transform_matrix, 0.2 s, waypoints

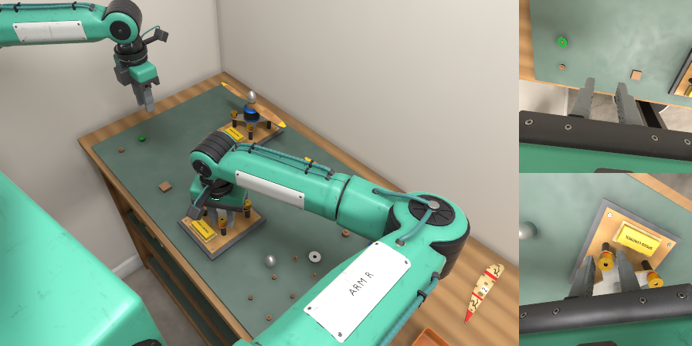R 436 40 87, 0 -1 -100, -43 90 -1, 29. L 520 358 216, 0 0 -100, -15 -99 0, 29. Base. Camera 109 -305 769, 54 40 -74, 61 -79 1
right matrix: -0.904 -0.428 0.000 0.436 -0.428 0.904 -0.008 0.040 0.003 -0.007 -1.000 0.087; gripper: 0.029
left matrix: 0.988 -0.155 0.001 0.520 -0.155 -0.988 0.001 0.358 0.001 -0.001 -1.000 0.216; gripper: 0.029
base: 0.000 0.000 0.000

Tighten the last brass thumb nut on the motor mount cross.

right matrix: -0.587 -0.810 -0.003 0.436 -0.810 0.587 -0.007 0.039 0.007 -0.002 -1.000 0.088
left matrix: 0.988 -0.155 0.002 0.520 -0.155 -0.988 0.001 0.358 0.001 -0.002 -1.000 0.216
